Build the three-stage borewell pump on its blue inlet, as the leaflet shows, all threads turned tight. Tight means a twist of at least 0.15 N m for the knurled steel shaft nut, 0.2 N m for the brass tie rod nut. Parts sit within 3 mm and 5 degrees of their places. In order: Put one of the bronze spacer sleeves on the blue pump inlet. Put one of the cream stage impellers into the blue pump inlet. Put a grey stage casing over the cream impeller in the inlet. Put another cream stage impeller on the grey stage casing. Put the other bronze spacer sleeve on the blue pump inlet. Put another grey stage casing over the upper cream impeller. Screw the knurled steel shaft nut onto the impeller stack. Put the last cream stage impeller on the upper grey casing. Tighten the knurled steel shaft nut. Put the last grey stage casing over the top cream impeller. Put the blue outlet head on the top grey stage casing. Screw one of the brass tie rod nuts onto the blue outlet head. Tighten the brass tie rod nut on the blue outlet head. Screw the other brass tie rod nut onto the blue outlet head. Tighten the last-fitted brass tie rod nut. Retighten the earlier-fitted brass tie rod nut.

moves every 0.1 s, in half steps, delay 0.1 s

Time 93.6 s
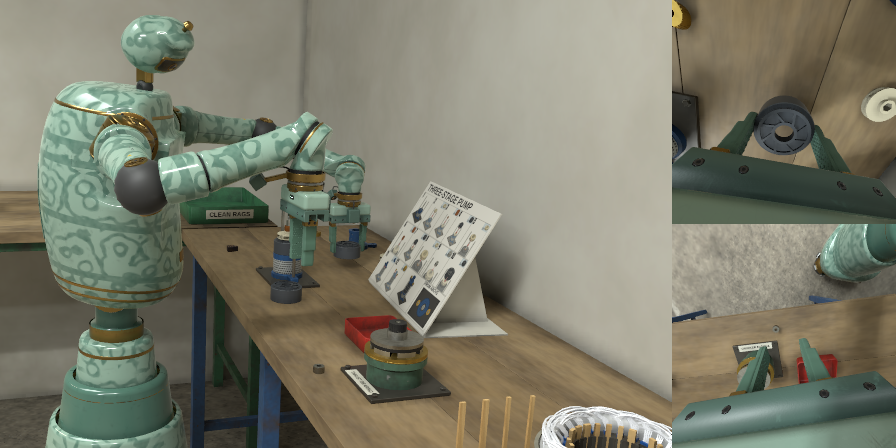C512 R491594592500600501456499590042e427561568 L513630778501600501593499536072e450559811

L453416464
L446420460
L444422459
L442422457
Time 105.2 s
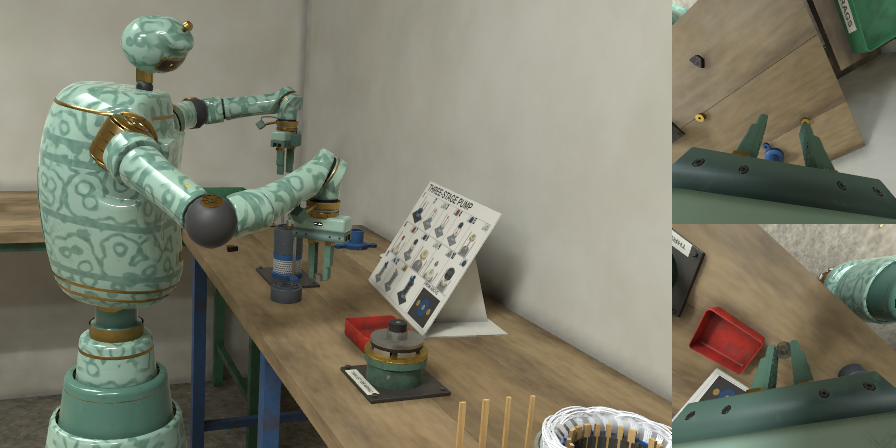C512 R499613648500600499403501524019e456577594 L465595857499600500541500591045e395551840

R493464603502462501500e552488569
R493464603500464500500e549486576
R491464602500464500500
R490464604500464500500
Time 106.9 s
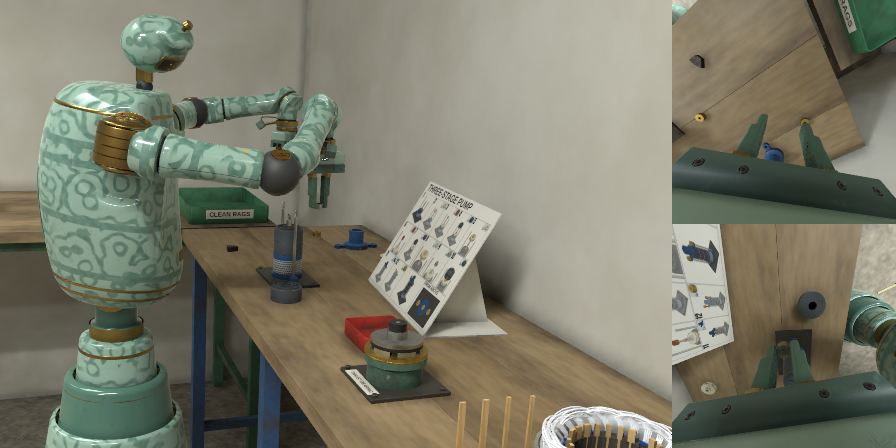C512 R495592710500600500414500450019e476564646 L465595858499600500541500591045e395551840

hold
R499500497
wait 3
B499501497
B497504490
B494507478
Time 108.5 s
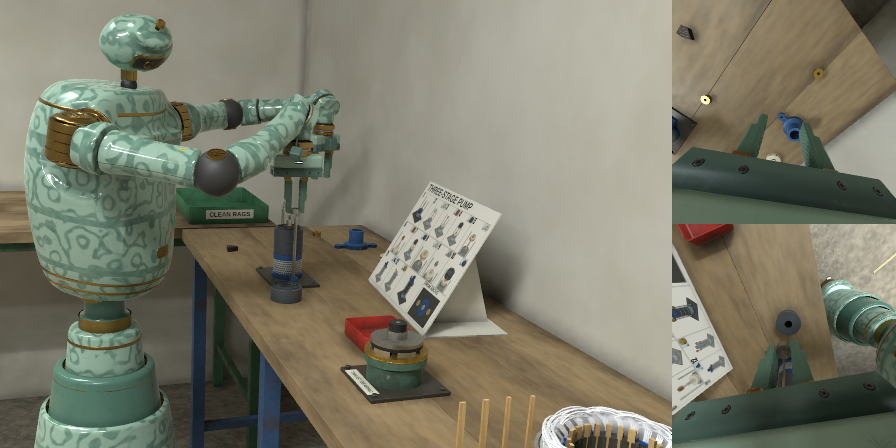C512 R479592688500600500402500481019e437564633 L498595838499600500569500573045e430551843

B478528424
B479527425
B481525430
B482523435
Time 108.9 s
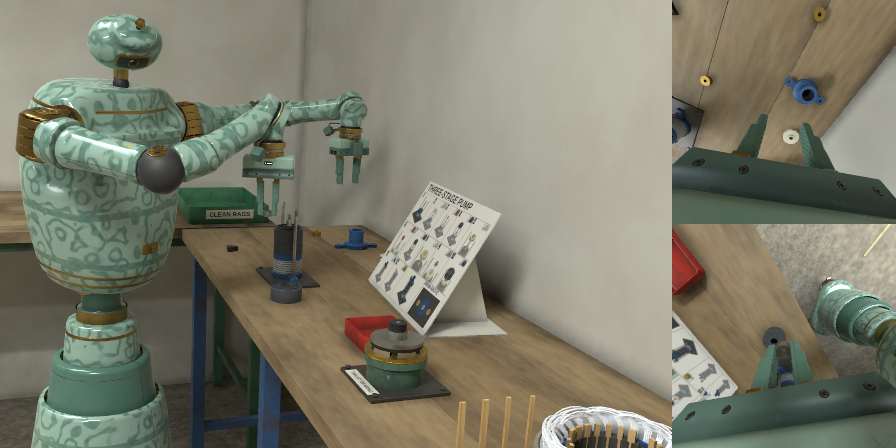C512 R462592676501600500400501506019e411564634 L519595816499600500585500553045e451551840

B484520443
B486517452
B489513462
B492509473
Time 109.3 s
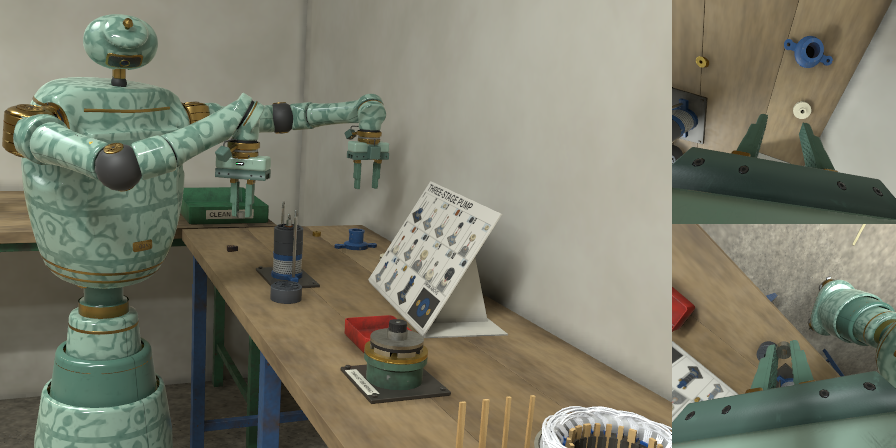C512 R452592671501600500402501520019e394564637 L527595803499600500591500541045e465551834

B496505485
hold
hold
hold
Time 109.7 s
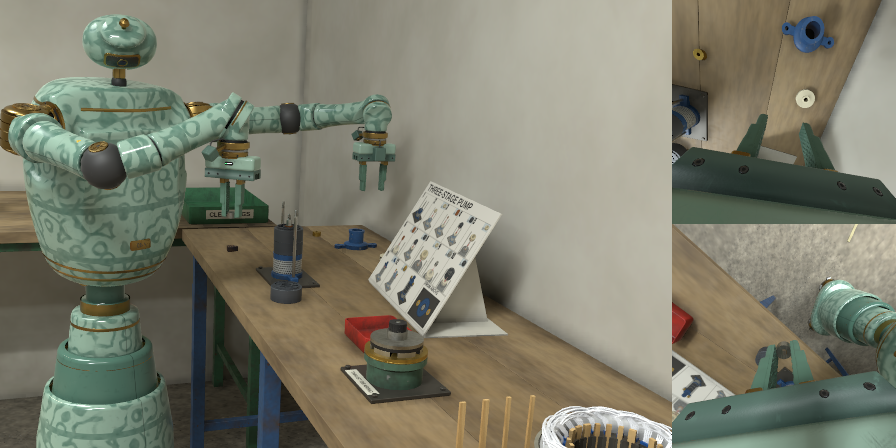C512 R450592670500600500403500524019e391564638 L530595798499600501593500537045e467551833

hold
L503512503
L513528506
L523552507
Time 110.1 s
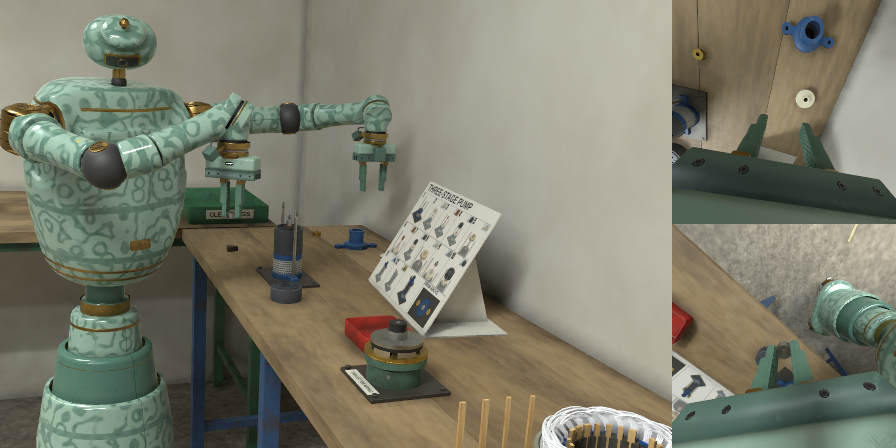C512 R449592670500600500403500524019e391564638 L530597799499600500593500537045e468551833

L532572512
L537582516
L539586515
L539588515499500497500
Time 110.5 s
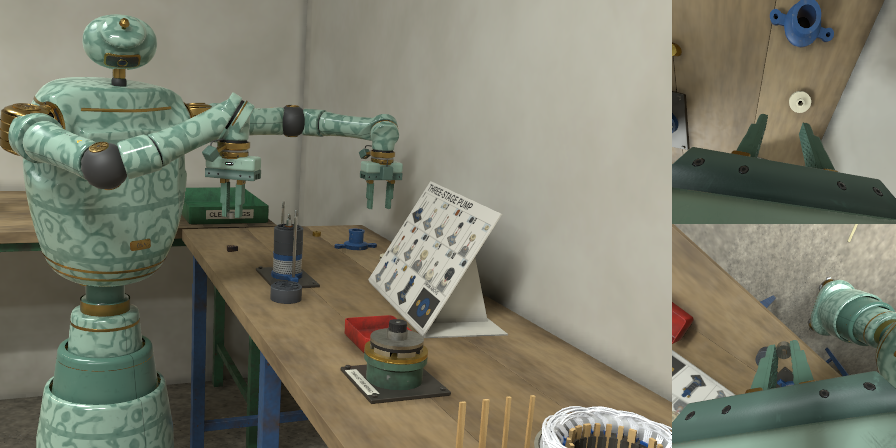C512 R449592670500600500403500524019e391564638 L538612801499600500593501537045e472553827

L537586516
L527576513
L517564507
L505544504
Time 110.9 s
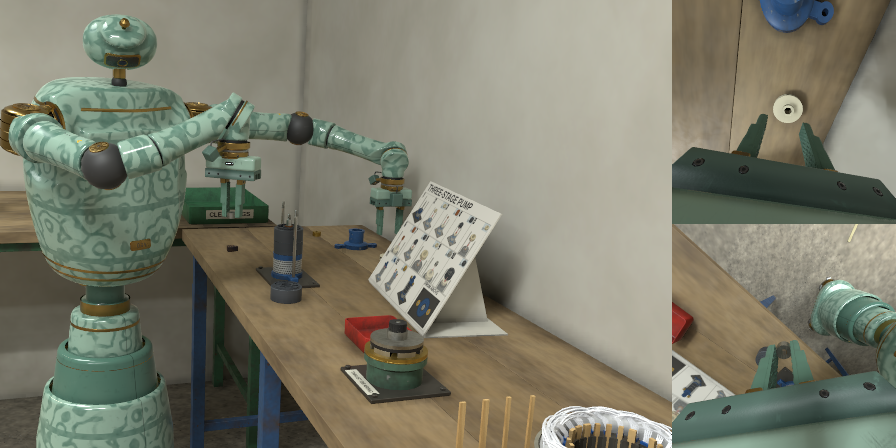C512 R450592670500600500403500524019e391564638 L545630803499600500593501537045e477558820

L501524503
L500508500501500498500
hold
hold
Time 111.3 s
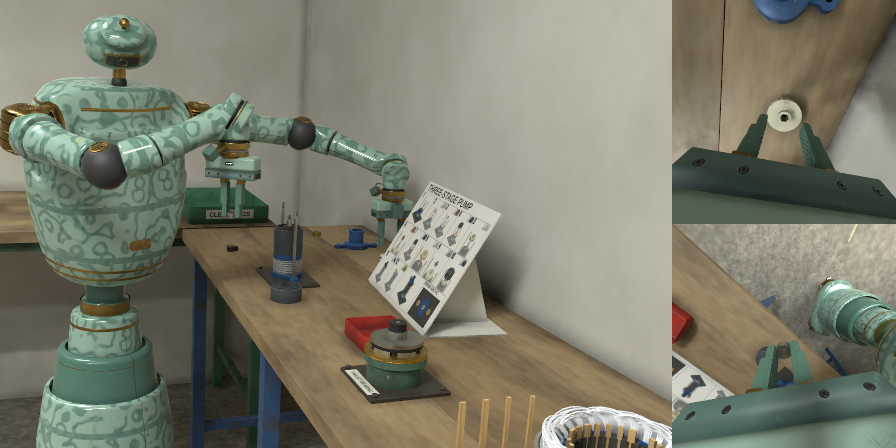C512 R449592670500600500403500524019e391564638 L545635803500600500593500537045e477560819

hold
hold
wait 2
L500514500
L502528501
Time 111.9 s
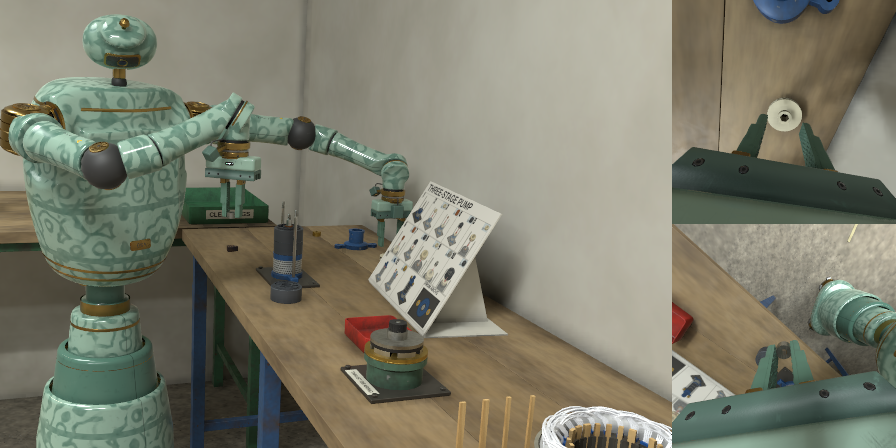C512 R449592670500600500403500524019e391564638 L545636804500600500593500537045e477560818

L500532500
L500528500
L500516500
hold
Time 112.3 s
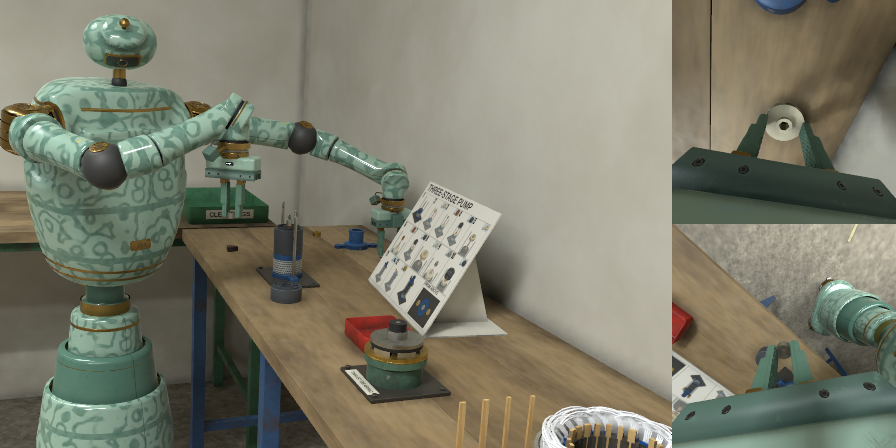C512 R450592670500600500403500524019e391564638 L546642804500600500593500537045e478563816

L498500499
L498500499500500500469
hold
hold
hold
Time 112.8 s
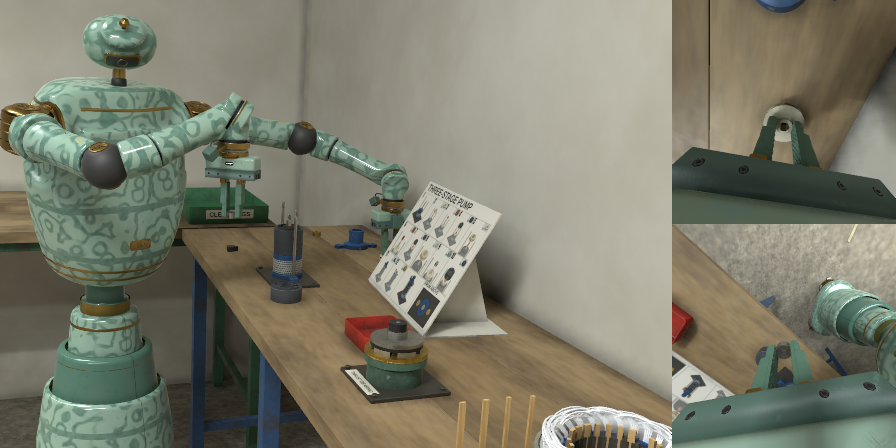C512 R449592670500600500403500524019e391564638 L546643803500600500593500537021e478563816

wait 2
L498482499
L495462496
L481436486500502500500
L463422472
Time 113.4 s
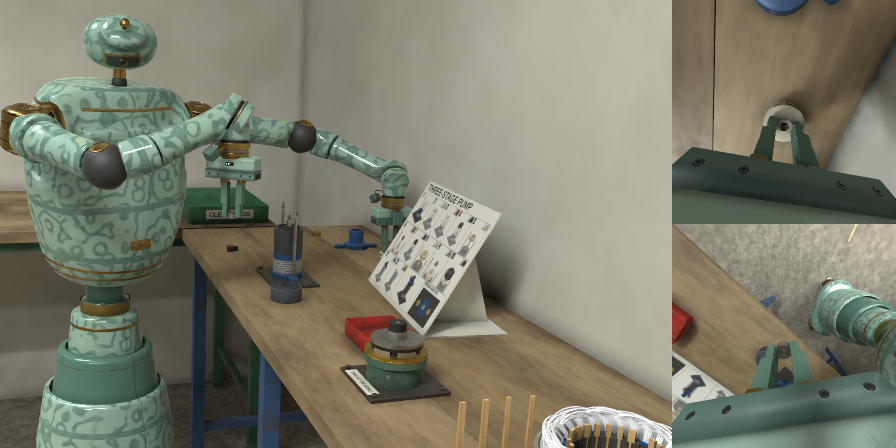C512 R450592670500600500403500524019e391564638 L545637803500600500593500537021e476559820

L443428455500502500500
L428440444
L423446438499502502500
L421448437
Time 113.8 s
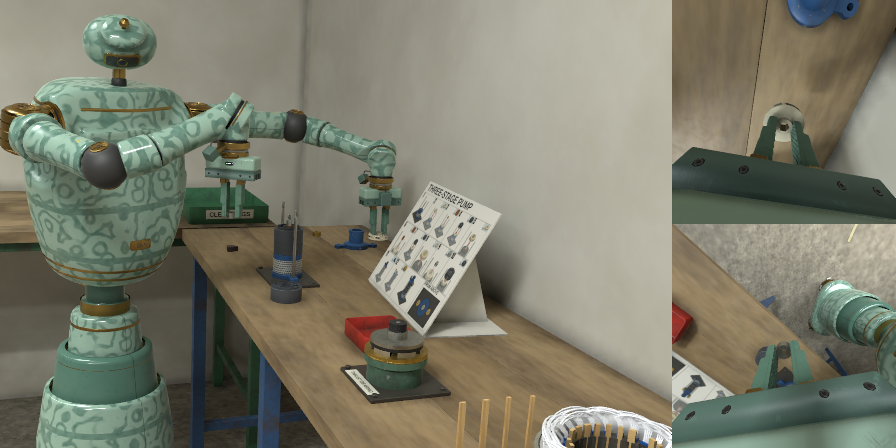C512 R449592670500600500403500524019e391564638 L532622793501600501593499536021e469555831

L421450437
L421450437499502502500
L422448436
L421450437
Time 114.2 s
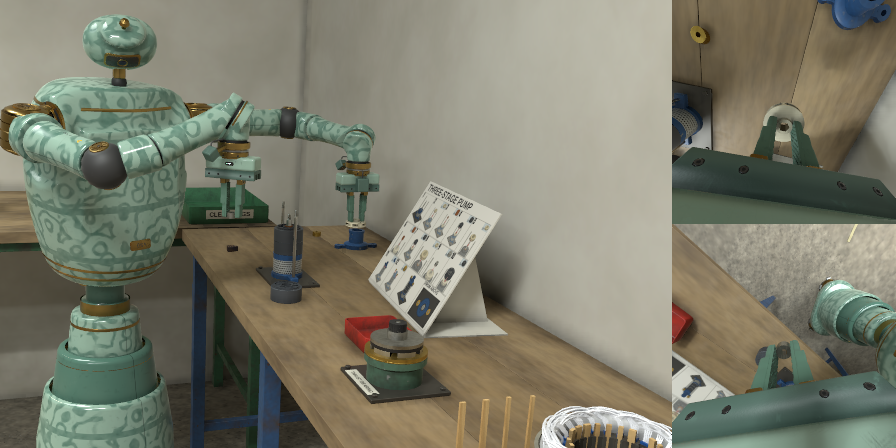C512 R449592670500600500403500524019e391564638 L515611780501600501594499534021e467553834

L421450437497502501500
L421450437
L421448437
L422448436499502502500e526482470
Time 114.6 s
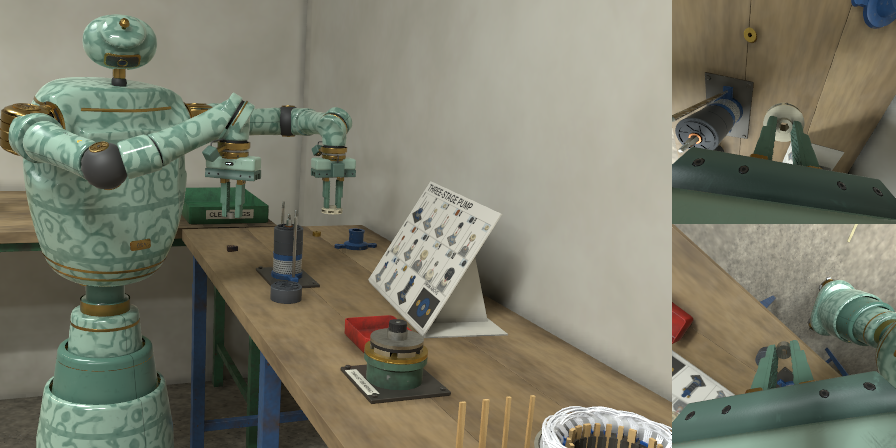C512 R449592670500600500403500524019e391564638 L499600766501600500594499533021e468552832

L420454435e530478463
L420460435e533478456
L426472441e531482453
L437482449499502504500
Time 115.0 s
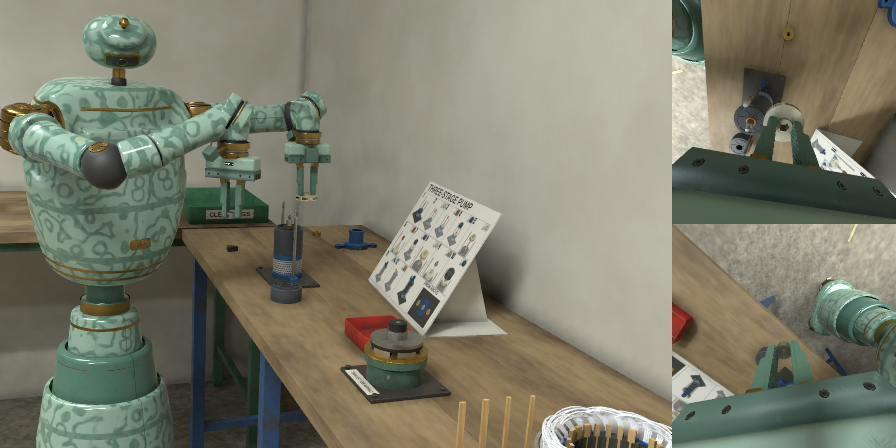C512 R449592670500600500403500524019e391564638 L482591753502600500594498533021e475548823

L453490464
L471496478
L486498491
hold
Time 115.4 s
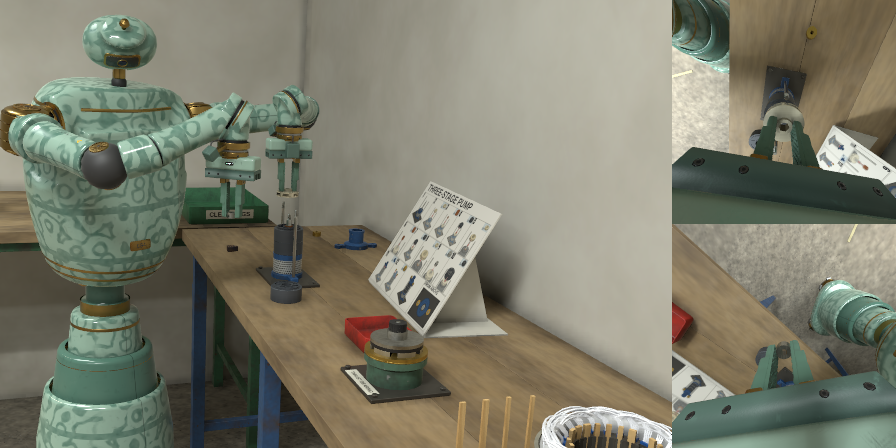C512 R449592670500600500403500524019e391564637 L473589746500600500595500532021e478546818

hold
hold
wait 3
L506508489
L511518478
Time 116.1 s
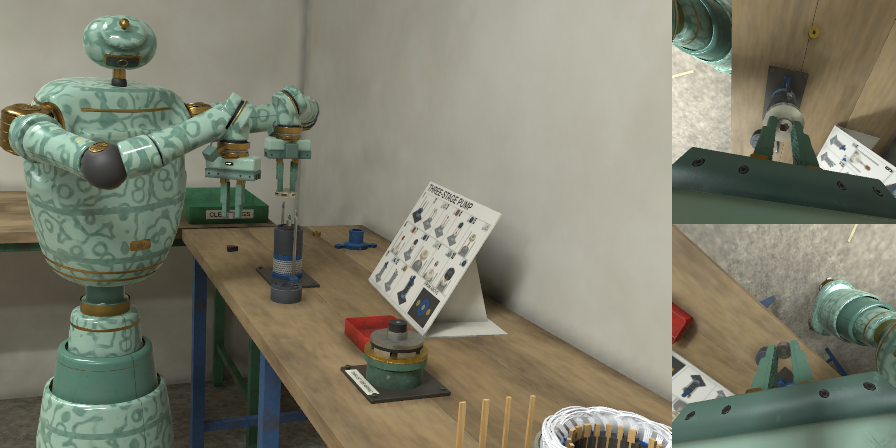C512 R449592670500600500403500524019e391564637 L473590746500600500595500532021e478546817

L513530473502500501500
L512538474
L507538485
L501532496
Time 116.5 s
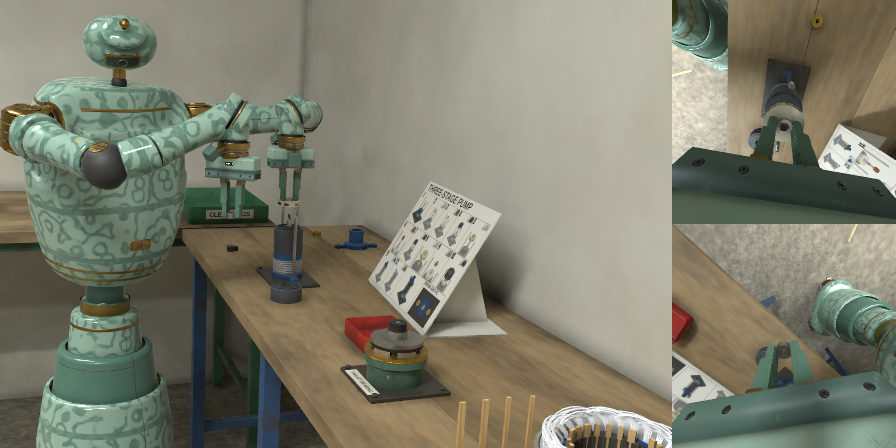C512 R450592670500600500403500524019e391564637 L476598740499600501595500532021e480549812

L500526500
L498524499
L497524501
L499522502
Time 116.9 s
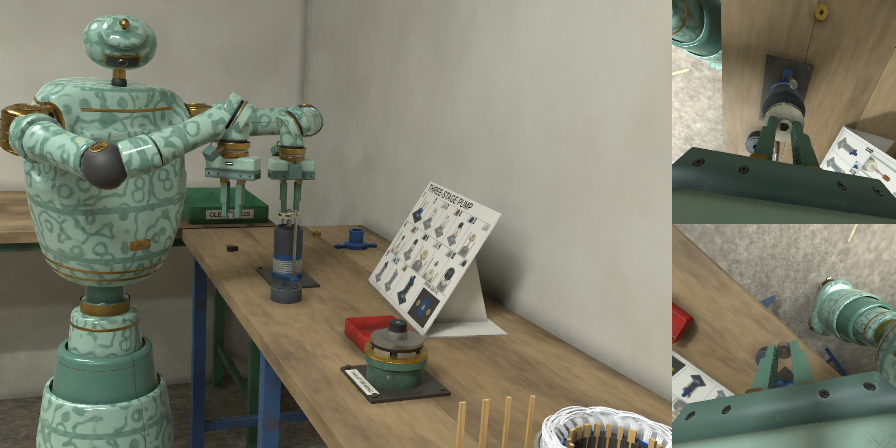C512 R449592670500600500403500524019e391564637 L476603740500600501595500532021e481551813

L499522502
L498520499
L498512499
hold
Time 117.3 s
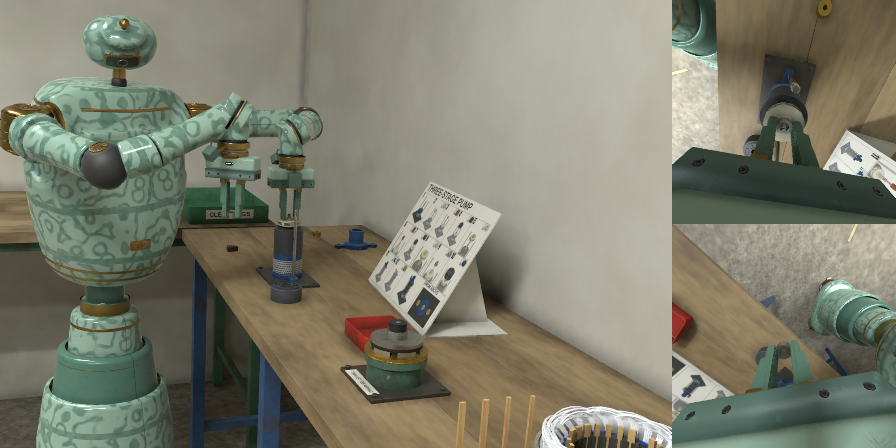C512 R449592670500600500403500524019e391564637 L476607740500600501595500532021e481552813

hold
L499502502500500500513
hold
hold
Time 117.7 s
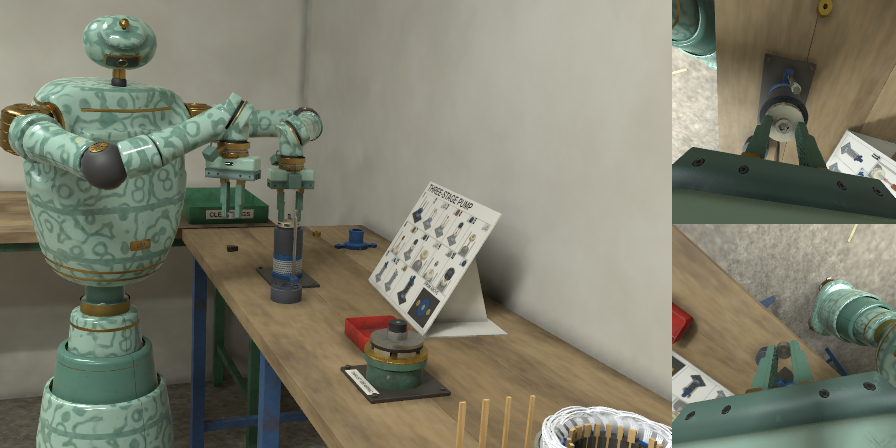C512 R449592670500600500403500524019e391564637 L476607740500600500595500532034e480552813

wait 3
L498490499
L498472499
L500448500
L500434500
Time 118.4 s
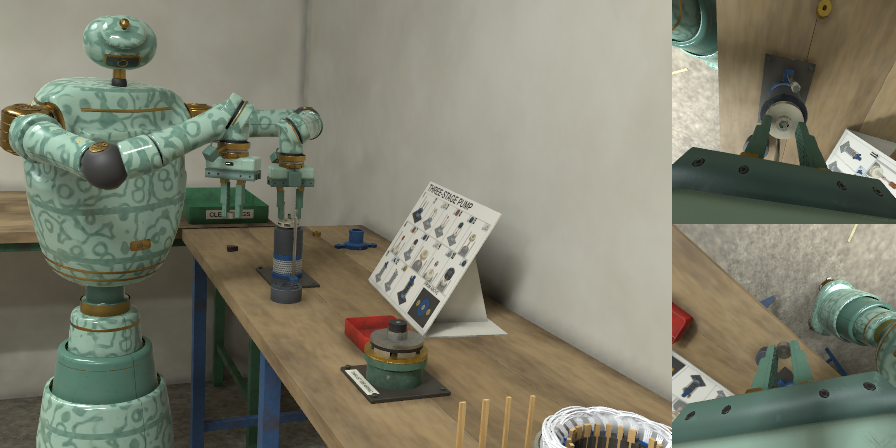C512 R450592670500600500403500524019e391564637 L476604740500600501595500532034e480550813

L500442500
L498462499
L500480500
hold
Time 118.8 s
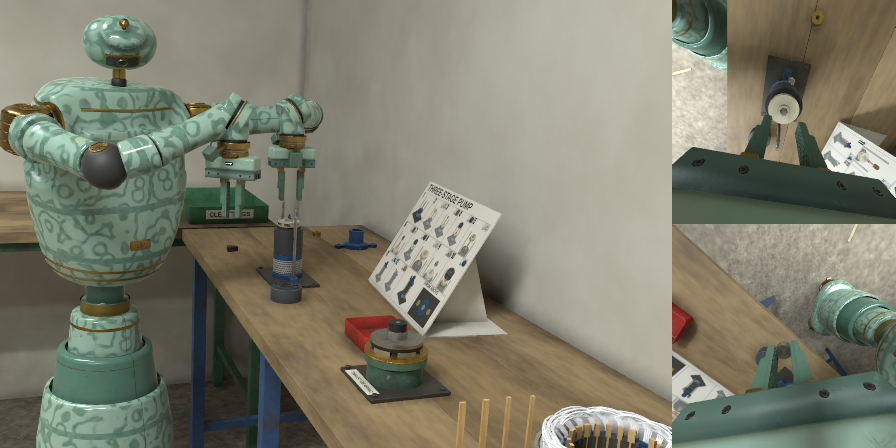C512 R449592670500600500403500524019e391564637 L476593740500600500595500532034e480547812

hold
hold
B499500505
B498501518
B496502536
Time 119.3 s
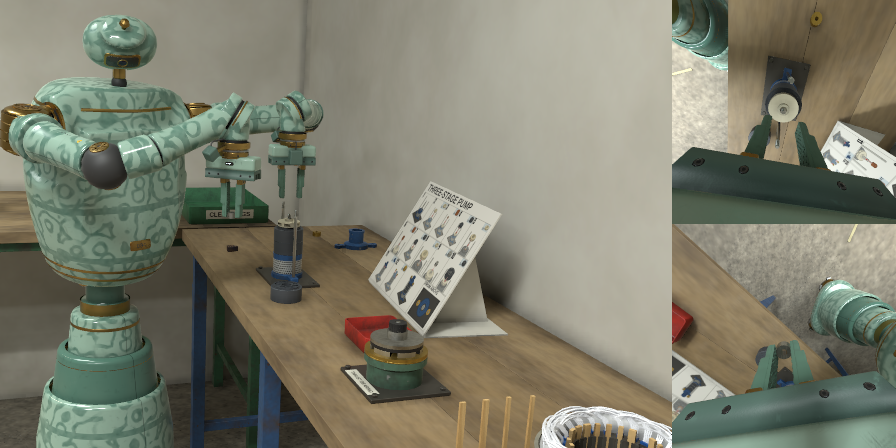C512 R450592671500600500403500522019e393564639 L476593742500600501594500533034e479547815

L499500504 B494503550
B492503558
B492503559
B493503551
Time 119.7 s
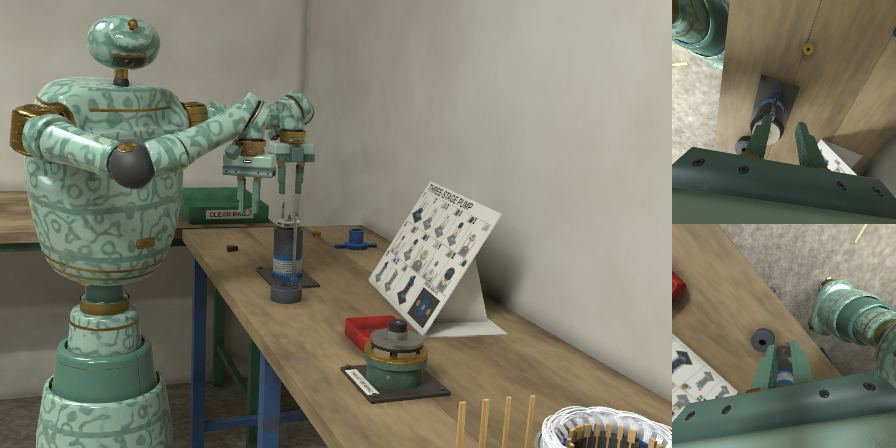C512 R459592689500600500400500507019e409564649 L474593763500600501588500547034e464547837

B495502538
B498501519
B500502511
B502505521
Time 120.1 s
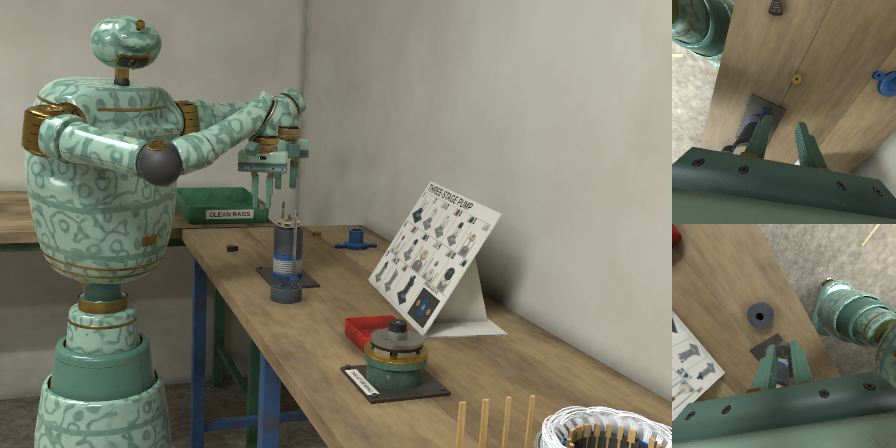C512 R463592701500600500400500498019e415564654 L470593776500600500583500555034e456547846

B503509539
B503512553
B503514559
B503513558
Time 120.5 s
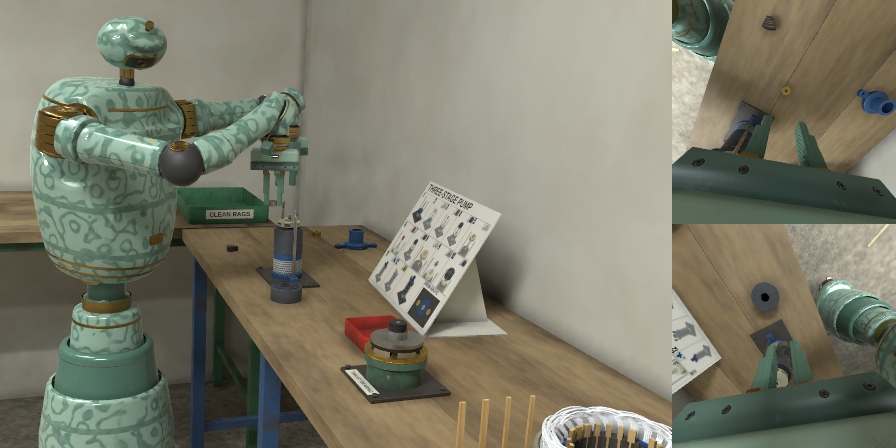C512 R471592718500600500401500485019e432564668 L469593793500600501576500565034e444547864

B503511549
B502508534
B501504516
hold
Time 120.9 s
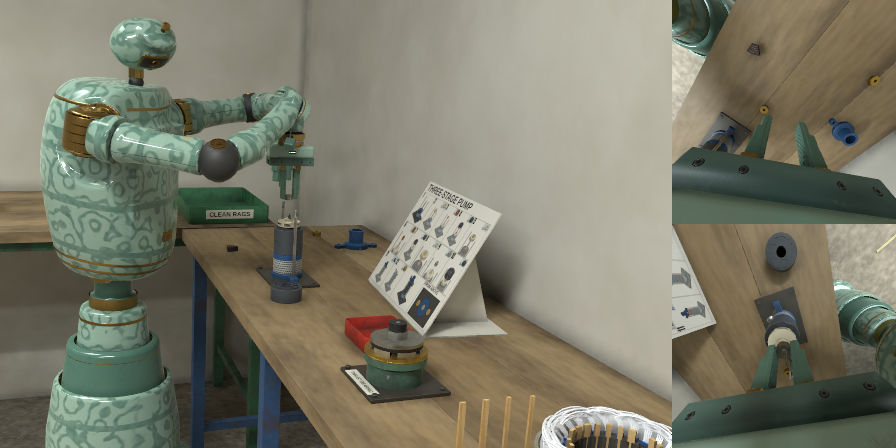C512 R477592737500600500404500472019e442564680 L465593811500600500567500575034e433547875

hold
hold
hold
hold
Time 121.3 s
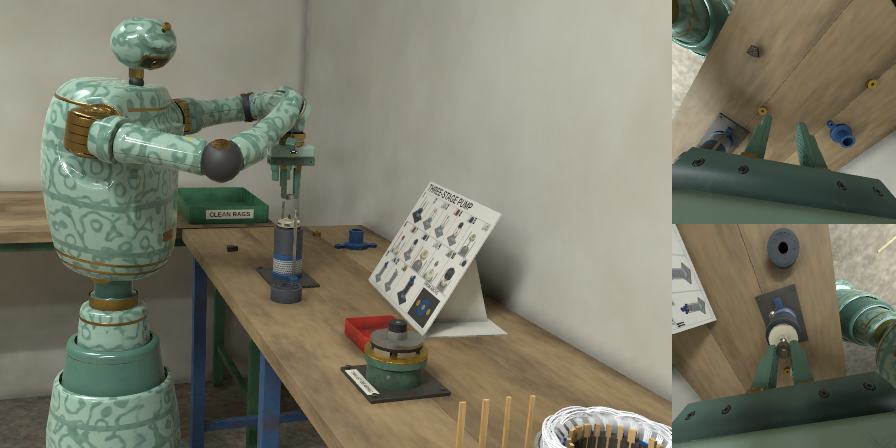C512 R477592736500600500404500472019e442564679 L465593811500600501567500575034e433547875

hold
hold
hold
hold
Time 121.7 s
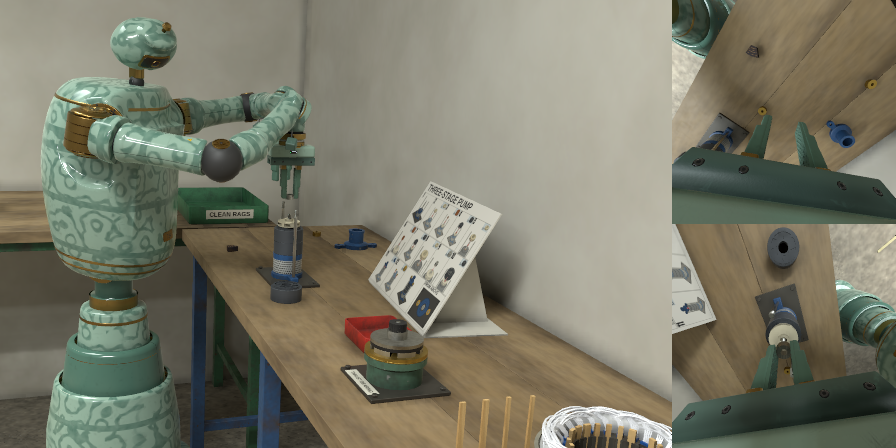C512 R477592736500600500404500472019e442564679 L465593811500600500567500575034e433547875

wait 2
R498510506
R498522512
R500532515
R500536515
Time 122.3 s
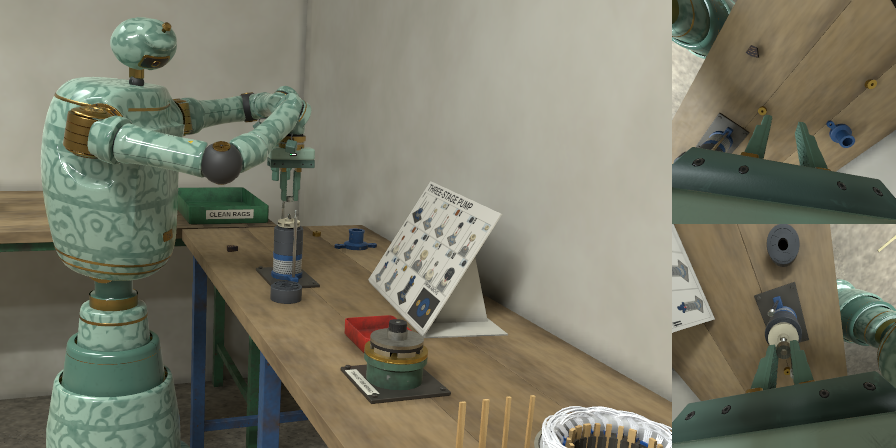C512 R477595738500600500404500472019e442567681 L465593811500600501567500575034e433547875

R500534508
R499528504
R497522501
R497520501
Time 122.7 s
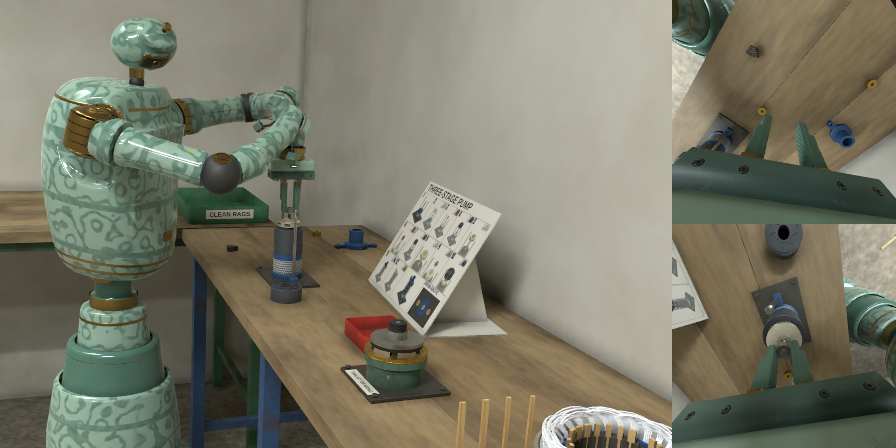C512 R477603740500600500404500472019e441573683 L465593811500600501567500575034e433547875

hold
R498504499
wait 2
R498502499
R498502499500508500500
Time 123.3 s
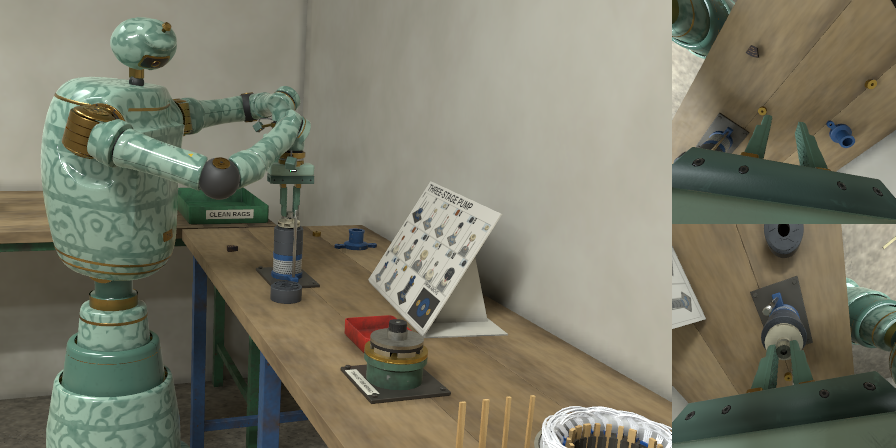C512 R477604740500600500404501472018e440574683 L465593811500600500567500575034e433547875

R498502499500546500500
R498502499500586500500
R498502499500606500500e504470487
R498502499500612500500
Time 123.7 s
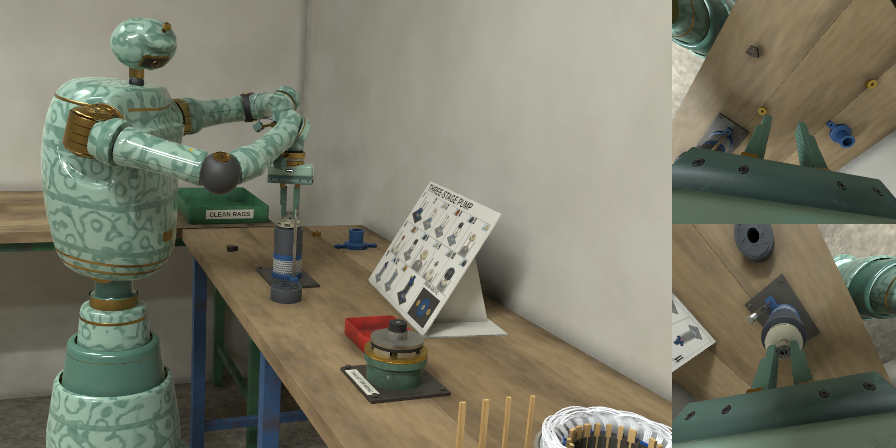C512 R477604740500600500403500525018e441569681 L465593811500600501567500575034e433547875

R498502499500612500500
R498502499500612500500
R498502499500610500500
R498502499500612500500
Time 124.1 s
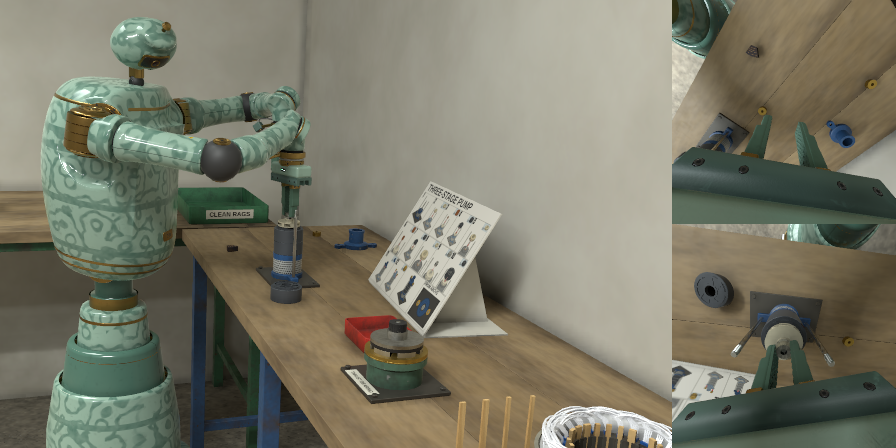C512 R477604740500600500453500588018e442561678 L465593811500600501567500575034e433547875

R498502499500612500500
R498502499500610500500
R498502499500610500500e501470498
R498502499500610500500
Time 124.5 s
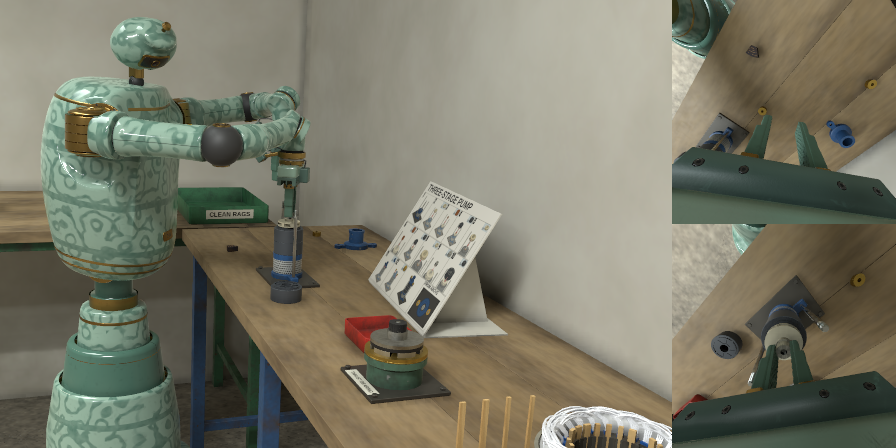C512 R477604740500600500534500594018e442553677 L465593811500600501567500575034e433547875

R498502499500610500500
R498502499500610500500
R498502499500610500500
R498502499500610500500
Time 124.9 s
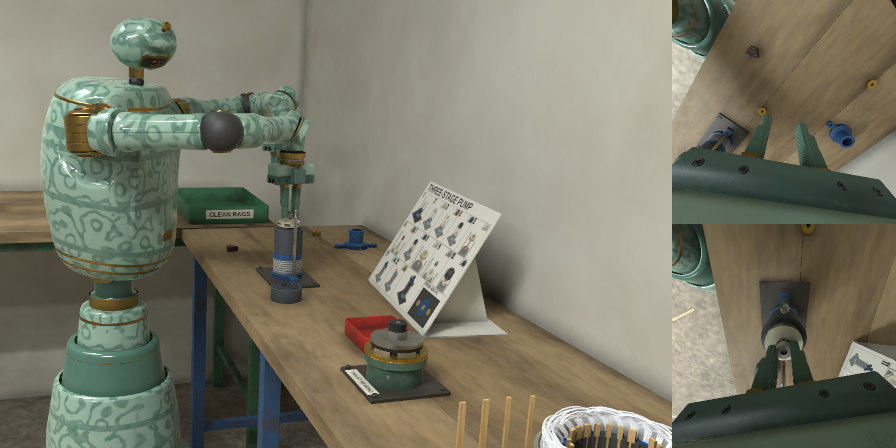C512 R477604740500600500592500538018e442546677 L465593811500600501567500575034e433547875

R500500500500610500500
R500500500500610500500
R501500498501610498500
R501500498499608497500
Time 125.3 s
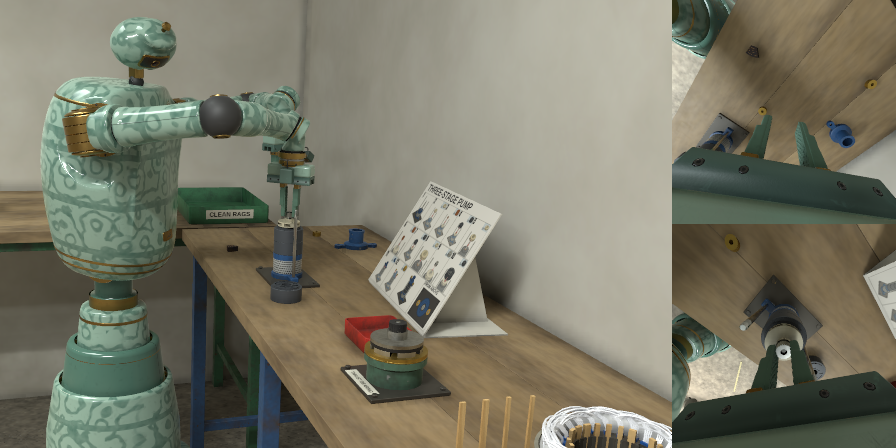C512 R476604740500600501586501448018e441538679 L465593811500600501567500575034e433547875

R501500498498608499500
R503500499500610500500
R503500497501610498500
R503500497499610497500e488456519
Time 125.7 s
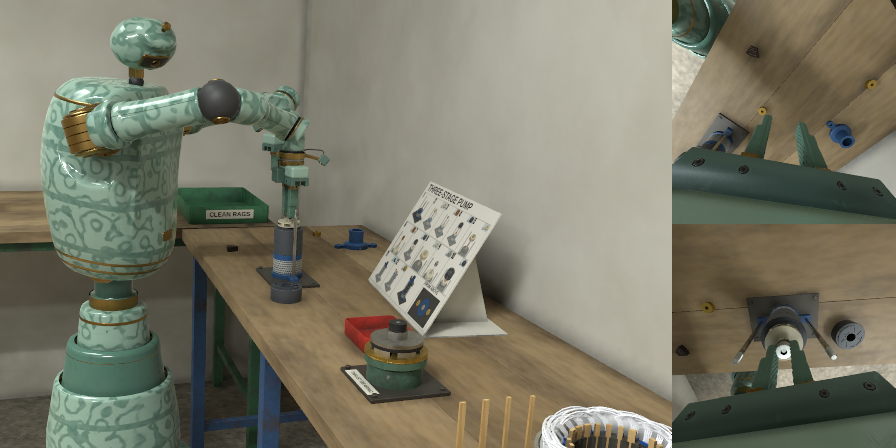C512 R476604740500600501530501405018e439530681 L465593811500600500567500575034e433547875

R503500497498610499500
R503500497499610497500e493474517
R504500495499610497500e498492506
R504500495498602499510e497496501
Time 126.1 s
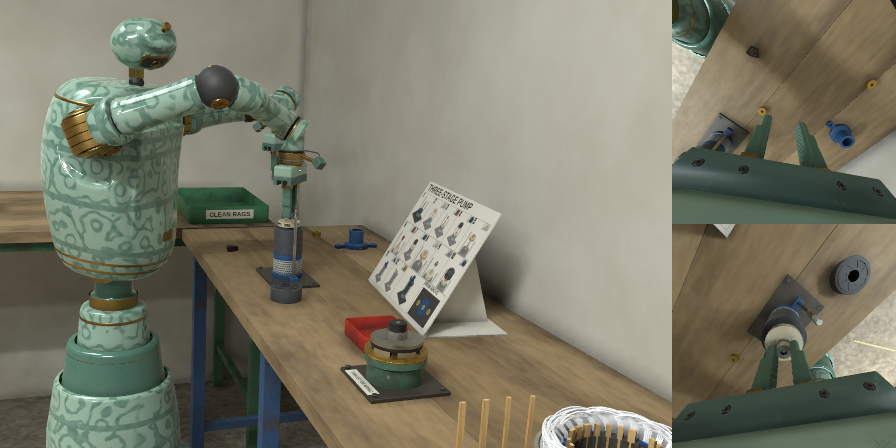C512 R476604740500600501450501414018e438524685 L465593811500600500567500575034e433547875

R504500495499564497509
R501500498501522498500
hold
R497498501500492500500
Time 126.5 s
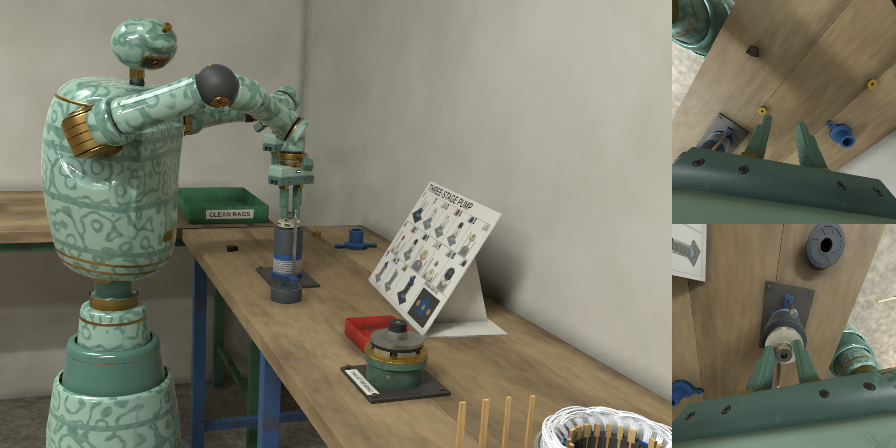C512 R477605740500600501427501432027e437524685 L465593811500600501567500575034e433547875

R499498502500452500500
R500498500500410500500
R498500499499394502500
R497500501499390502500
